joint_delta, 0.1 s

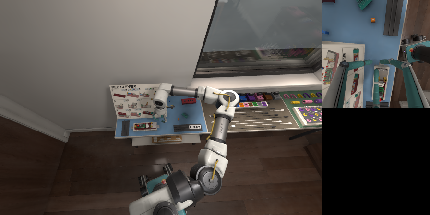R joints 106 51 -108 105 -85 80 97, 494 -189 83, 0 0 -100, -71 70 0, 27, tips 0 -20 200, 17 10 200, -17 10 200. Torso joints 306. Base. Head -22 60. Camera 101 -33 1011, 46 -19 -87, -38 -92 0

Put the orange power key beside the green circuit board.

R516600485518491511395500t500500500i500500500m500500500 B500500500
